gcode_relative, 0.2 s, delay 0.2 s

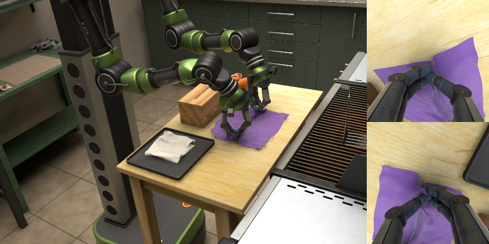R 577 -174 25, 1 0 -100, -94 -33 -1, 0, tips 0 -6 146, 12 5 147, -12 6 147. L 591 1 26, 0 0 -100, 86 -51 0, 0, tips 0 4 144, 12 -1 145, -12 -1 146. Base. Camera 985 -1120 687, -46 73 -51, 87 47 -11

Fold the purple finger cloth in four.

T1 G91 G1 X0.0 Y0.0 Z0.0 A0.0 B0.0 C0.0 S0.4
T2 G91 G1 X0.5 Y-0.5 Z1.2 A0.0 B0.0 C0.0 S0.5
